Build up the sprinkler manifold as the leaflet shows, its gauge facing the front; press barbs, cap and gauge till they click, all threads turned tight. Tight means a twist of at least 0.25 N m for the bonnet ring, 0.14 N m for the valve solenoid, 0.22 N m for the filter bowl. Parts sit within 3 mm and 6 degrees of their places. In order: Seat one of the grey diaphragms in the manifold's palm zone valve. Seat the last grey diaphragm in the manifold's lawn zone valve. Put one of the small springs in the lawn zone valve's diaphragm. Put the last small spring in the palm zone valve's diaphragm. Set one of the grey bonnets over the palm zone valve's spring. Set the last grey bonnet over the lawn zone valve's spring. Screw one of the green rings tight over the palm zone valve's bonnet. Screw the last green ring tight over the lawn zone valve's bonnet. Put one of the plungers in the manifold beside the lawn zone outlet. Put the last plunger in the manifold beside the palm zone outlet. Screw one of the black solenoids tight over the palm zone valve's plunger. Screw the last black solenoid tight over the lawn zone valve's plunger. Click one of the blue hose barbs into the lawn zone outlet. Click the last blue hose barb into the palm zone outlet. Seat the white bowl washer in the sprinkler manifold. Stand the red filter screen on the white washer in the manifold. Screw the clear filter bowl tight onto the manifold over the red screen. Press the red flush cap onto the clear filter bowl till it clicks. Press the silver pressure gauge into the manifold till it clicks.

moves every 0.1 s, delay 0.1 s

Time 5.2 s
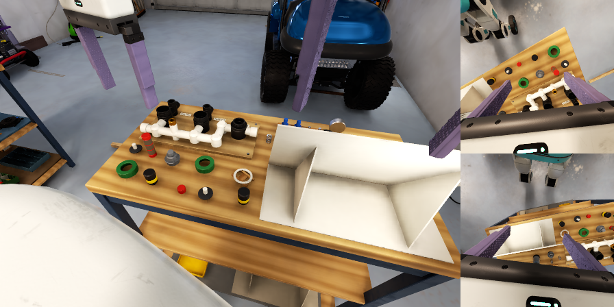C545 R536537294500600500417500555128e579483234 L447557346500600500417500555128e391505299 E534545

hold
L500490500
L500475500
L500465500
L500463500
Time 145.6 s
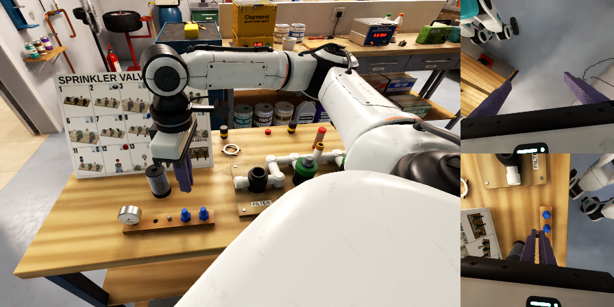C542 R480596327499600500487500401008e552539347 L377541186500600500436501423128e422496130 E450542

R550491509500510499500
R550492508500510499500
R551494506499510499500
R552497505499510499500
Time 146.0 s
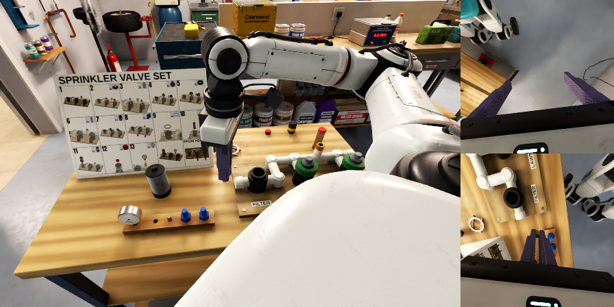C542 R500592330499600501474500404008e570539343 L377541186500600500436501423128e422496130 E450542

R552499504500510499500
R552500503500510499500
R552501503500511499500
R552503502500511499500
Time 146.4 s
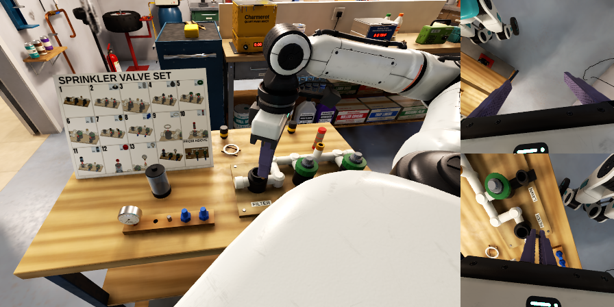C542 R523592332499600500459500409008e594538328 L377541186500600500436501423128e422496130 E450542

R552505500500510499500
R549507499500509499500
R545508499500509500500e524502450
R537509499500508500500e517505458
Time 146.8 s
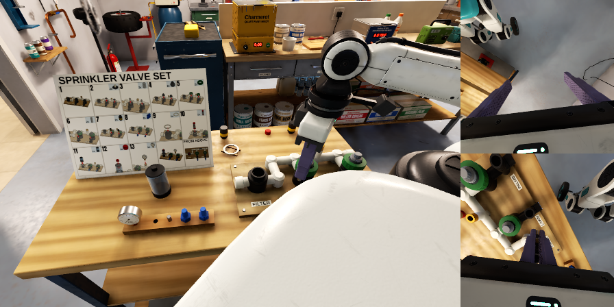C542 R545595332499600500445500416008e612537305 L377541186500600500436501423128e422496130 E450542

R526510499500506499500
R515507500
R506503500500501499500
hold
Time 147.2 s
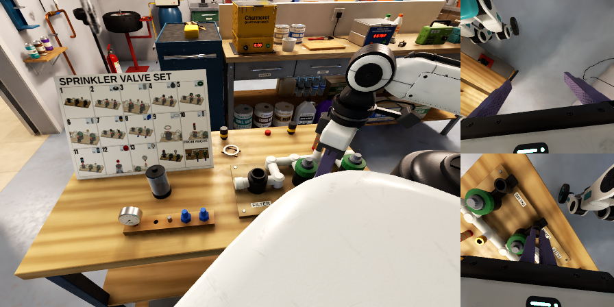C542 R555599332500600500439500421008e618539291 L377542186500600500436500423128e422496130 E450542

hold
hold
R498506502
R498512503
R499515502
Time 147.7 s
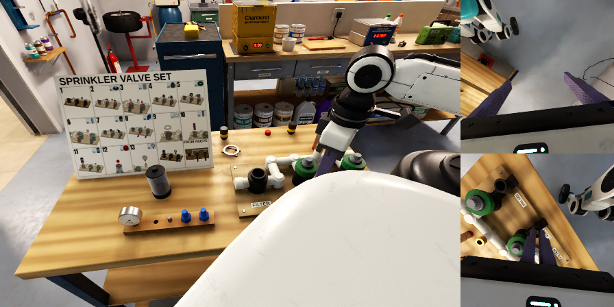C542 R555600332500600500439500421008e618539291 L377542186500600500436500423128e422496130 E450542

R499514501500500501500
R499508500
R500503500
hold
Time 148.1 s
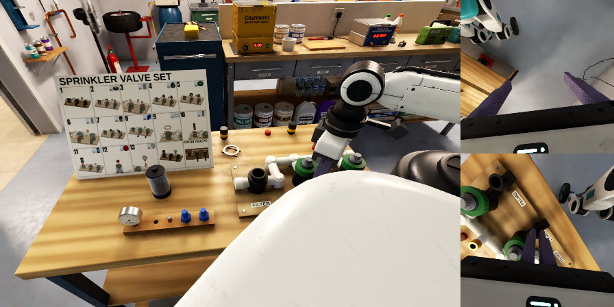C542 R554605333499600500439500421008e618538291 L377542186500600500436500423128e422496130 E450542

hold
R500500500500500500517
hold
hold
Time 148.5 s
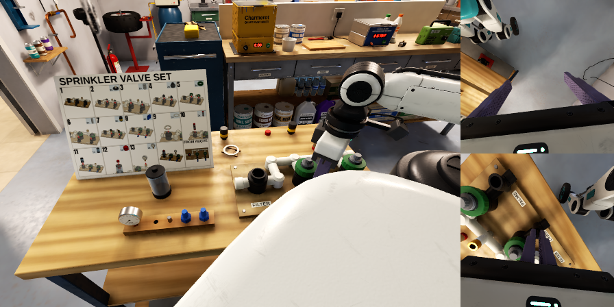C542 R554606333499600500439500421009e618538291 L377542186500600500436500423128e422496130 E450542

hold
R500497500
R499487500
R497477500e499504506
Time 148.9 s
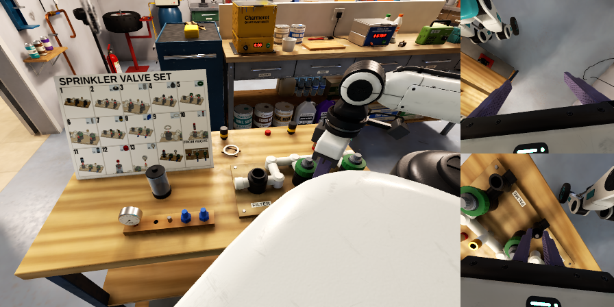C542 R554604333499600500439500421025e618538291 L377542186500600500436500423128e422496130 E450542

R490473500500499500500
R480475499500498500500
R467481498500495500500
R456486497500491500500
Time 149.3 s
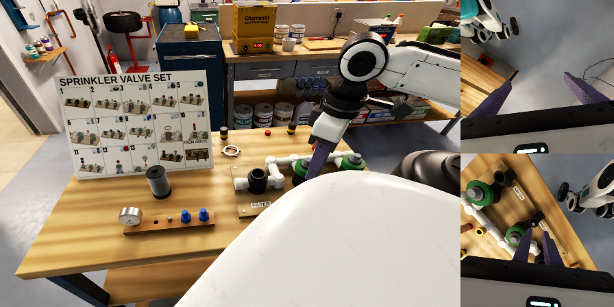C542 R548594332499600501441500419025e616539297 L377542186500600500436500423128e422496130 E450542

R451492496499489500500
R450497495499489500500
R450501495500489500500
R451503494500489501500
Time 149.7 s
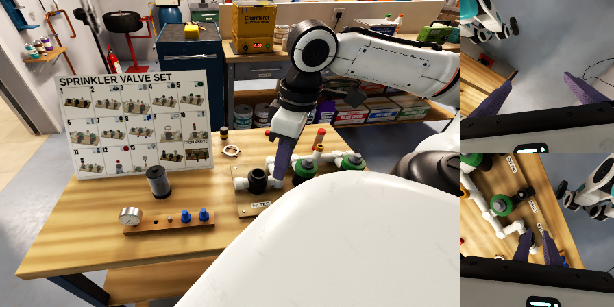C542 R526590330500600500455500411025e602538320 L377542186500600500436500423128e422496130 E450542

R451505493500489501500
R451506493500489501500
R451508492500489501500
R451509491500490501500
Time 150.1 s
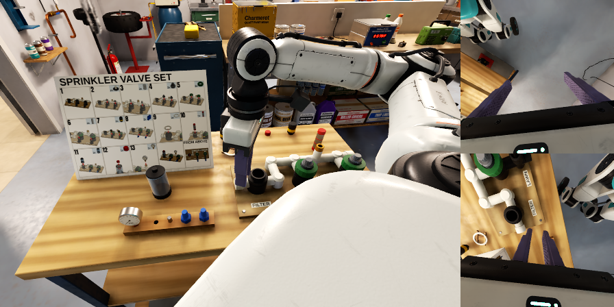C542 R502593327500600500473500404025e574540341 L377542186500600500436500423128e422496130 E450542

R452511491500490501500e447504518
R452512490500489501500e449503513
R453513490501489501500
R454515489501489501500
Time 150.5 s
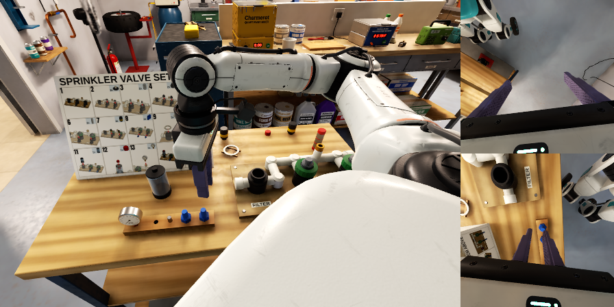C542 R481599322500600500489500401025e550542347 L377542186500600500436500423128e422496130 E450542

R457517489500490501500
R462518489500491501500
R472519492500493501500
R483517495500495501500
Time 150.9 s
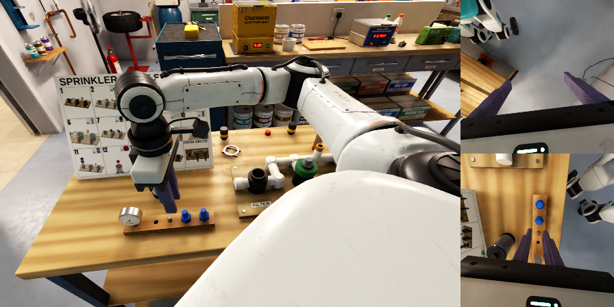C542 R464607317500600500503500400025e533546347 L377542186500600500436500423128e422496130 E450542

R492510498
hold
R500500500
R500500500
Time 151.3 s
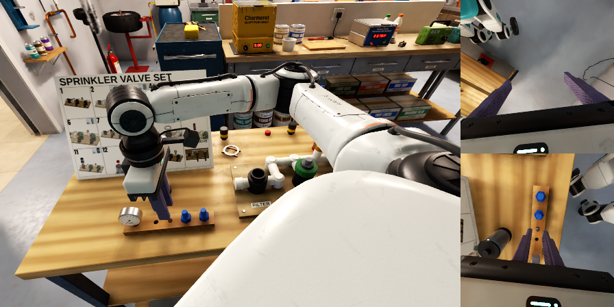C542 R462609316500600500505500400025e531547347 L377542186500600500436500423128e422496130 E450542

R500502500
R501510500
R501519499
R501522499
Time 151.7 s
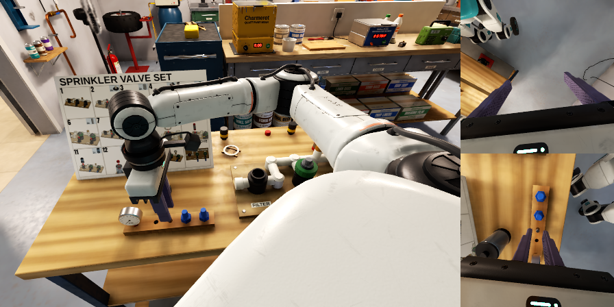C542 R462612316500600500504500400025e531548347 L377542186500600500436500423128e422496130 E450542

R500519500e502505500
R500511500
R500503500
hold
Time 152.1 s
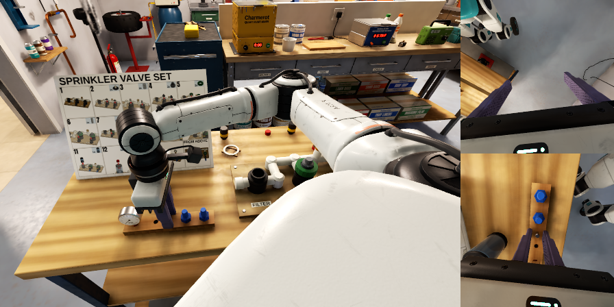C542 R462619316499600500504500400025e532551346 L377542186500600500436500423128e422496130 E450542

R500500500
R500500500500500500475
hold
hold
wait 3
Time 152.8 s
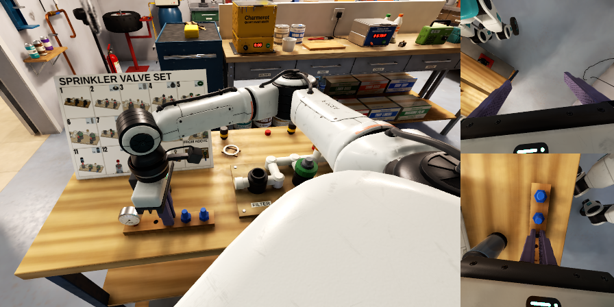C542 R462619316499600500504500400008e532551346 L377542186500600500436500423128e422496130 E450542

R500497500
R500485500
R501471501
R506463503500501500500
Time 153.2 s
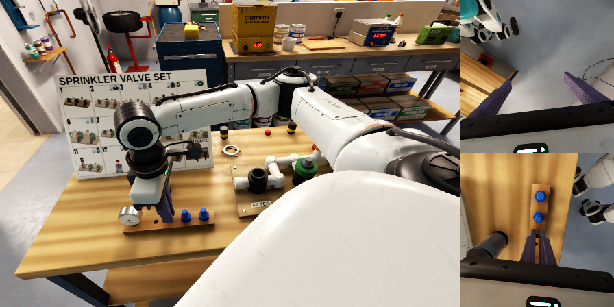C542 R462614316499600500504500400008e532550346 L377542186500600500436500423128e422496130 E450542

R512463506500502500500
R524469511500505499500
R536475515500509499500
R545481517500511500500
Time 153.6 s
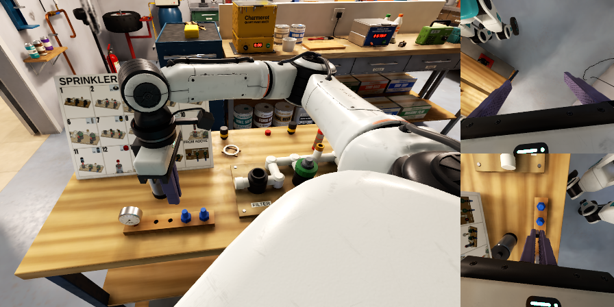C542 R471599320499600500498500400008e538543348 L377542186500600500436501423128e422496130 E450542

R549485516500512499500
R550487515499512499500
R550488514499512499500
R551488514500512499500
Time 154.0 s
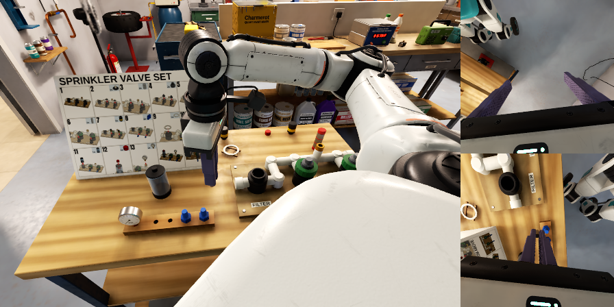C542 R495592328499600500478500402008e568540344 L377542186500600500436501423128e422496130 E450542

R551488513500512499500
R551489512500512499500
R551490512500512499500
R551491512500512499500
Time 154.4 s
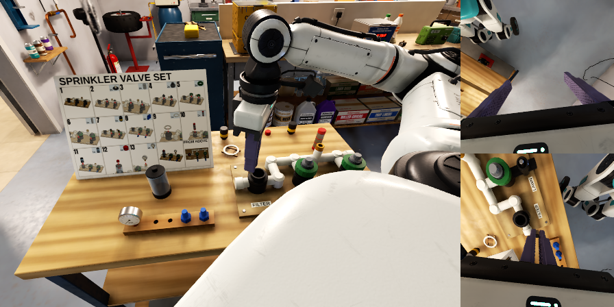C542 R515587333499600500462500407008e586538335 L377542186500600500436501423128e422496130 E450542

R551492511500512499500e541501462
R552494511500512499500e537504459
R552496511500511499500e533501456
R552500511500511499500e529491453
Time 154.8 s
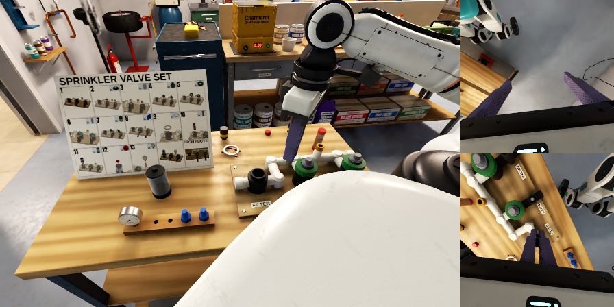C542 R538584338499600500446499416008e605538317 L377542186500600500436501423128e422496130 E450542

R552505511500512499500e524478450
R549510511500512499500e518477454
R545513510501511499500
R535516509501509499500
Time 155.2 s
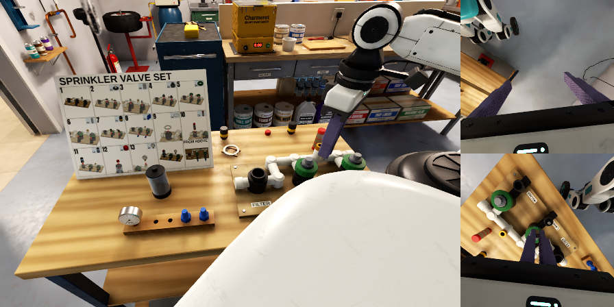C542 R560587343499600500432499427008e616532296 L377542186500600500436500423128e422496130 E450542

R524516506500506499500
R512509503500503499500
hold
R500500500
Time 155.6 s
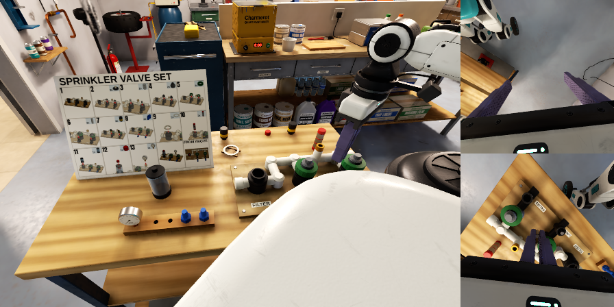C542 R569592345500600500426500432008e618530288 L377542186500600500436500423128e422496130 E450542

hold
B500500499
B500500489
B500500472
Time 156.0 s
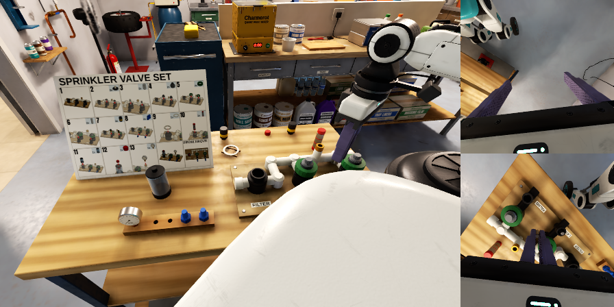C542 R569592345500600500427500432008e618530289 L377542186500600500436500423128e422496130 E450542

R501500500500501501500 L500500501 B500500459
B500500457
B500500466
B500500483
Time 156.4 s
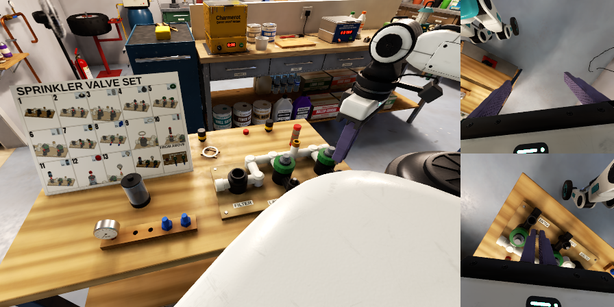C542 R569592345499600500426500433008e618531288 L377542186500600500436500423128e422496130 E450542

R499500500 L500500499
hold
hold
hold
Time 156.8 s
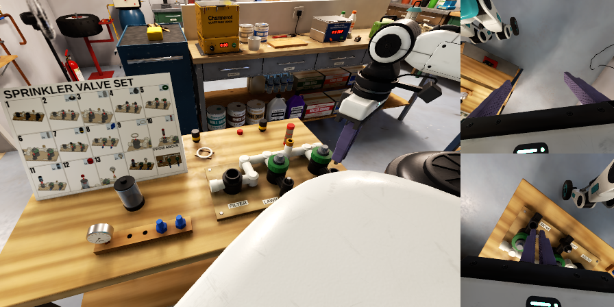C542 R569592345500600500426500433008e618531288 L377542186500600500436500423128e422496130 E450542

hold
R504511502
R508521504
R507521503
R505518502
